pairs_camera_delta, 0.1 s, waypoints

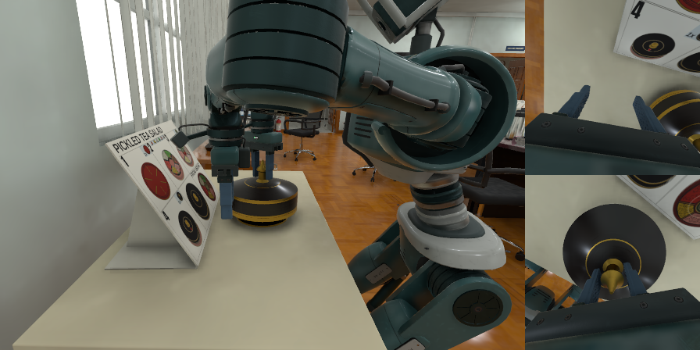R 0 -3 789, 1 96 27, -74 -17 65, 40. L -70 57 551, -1 96 29, -7 -29 95, 77. Base. Camera 359, 1 -96 -29

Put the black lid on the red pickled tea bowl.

R: position x=+1 y=-34 z=-10 rotation rx=-0.2 ry=+0.6 rz=+0.2 grip=+40 | L: position x=+0 y=+0 z=+0 | base forward=+0 left=+0 turn_left=+0.0
